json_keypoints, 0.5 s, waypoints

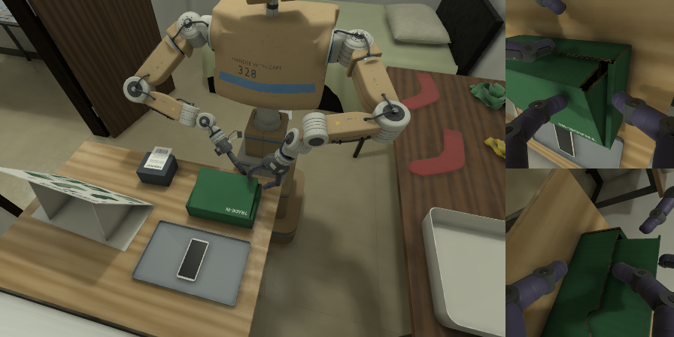R 330 -29 77, 42 70 -58, 59 28 76, 44, tips 0 -30 146, 0 30 146. L 393 47 119, 15 -48 -86, -1 87 -49, 43, tips 0 30 146, 0 -29 146. Base. Camera 914 158 895, -59 -15 -79, -24 97 0
{"right": {"points": [279.2, -113.2, 147.1, 310.8, -38.3, 53.2, 348.3, -20.6, 101.7], "thumb": [0.0, -30.1, 145.7], "index": [0.0, 30.3, 146.2]}, "left": {"points": [374.5, 104.3, 222.8, 392.4, 74.2, 103.8, 393.0, 19.4, 134.3], "thumb": [0.0, 30.0, 146.2], "index": [0.0, -29.3, 146.4]}, "base": [0.0, 0.0, 0.000]}

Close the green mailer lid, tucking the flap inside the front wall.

{"right": {"points": [249.9, -154.7, 164.1, 281.7, -79.8, 70.4, 318.9, -62.2, 118.4], "thumb": [0.0, -30.7, 146.0], "index": [0.0, 30.2, 146.3]}, "left": {"points": [375.3, 104.5, 185.2, 399.2, 74.0, 67.3, 392.4, 19.0, 96.9], "thumb": [0.0, 30.3, 146.0], "index": [0.0, -29.1, 146.6]}, "base": [0.3, 0.2, -0.001]}
